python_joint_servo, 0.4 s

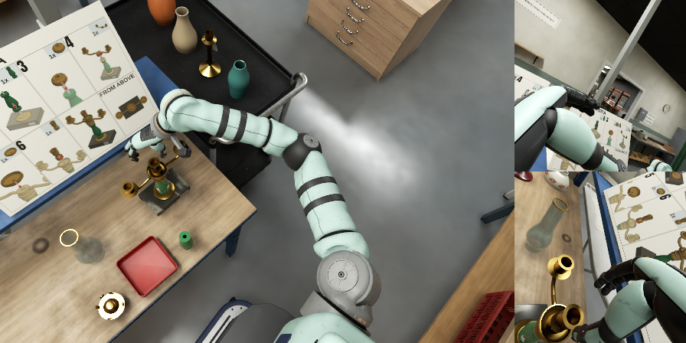R joints 62 56 -40 82 108 -82 12, 579 -232 1131, 0 0 -100, 73 69 0, 52, tips 13 7 105, 20 72 106, 5 72 105. L joints 35 68 9 111 132 -48 65, 433 229 1434, -3 -100 -6, -96 4 -27, 81, tips 13 10 103, 18 -89 104, 3 -89 105. Torso joints 355. Base. Camera 188 -22 1952, 17 -39 -91, -80 -59 11
right.servo_j([1.088, 0.982, -0.700, 1.424, 1.876, -1.426, 0.206])
right.gripper.move(0.052)
right.move_thumb(0.013, 0.007, 0.105)
right.move_index(0.020, 0.072, 0.106)
right.move_middle(0.005, 0.072, 0.105)
left.servo_j([0.603, 1.189, 0.150, 1.944, 2.297, -0.833, 1.139])
left.gripper.move(0.081)
left.move_thumb(0.013, 0.010, 0.103)
left.move_index(0.018, -0.089, 0.104)
left.move_middle(0.003, -0.089, 0.105)
torso.move(0.355)
base.move(0.000, 0.000, 0.000)

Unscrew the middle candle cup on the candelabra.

right.servo_j([1.080, 0.994, -0.715, 1.459, 1.824, -1.403, 0.287])
right.gripper.move(0.049)
right.move_thumb(0.013, 0.009, 0.105)
right.move_index(0.020, 0.070, 0.106)
right.move_middle(0.005, 0.069, 0.105)
left.servo_j([0.603, 1.188, 0.149, 1.943, 2.298, -0.835, 1.137])
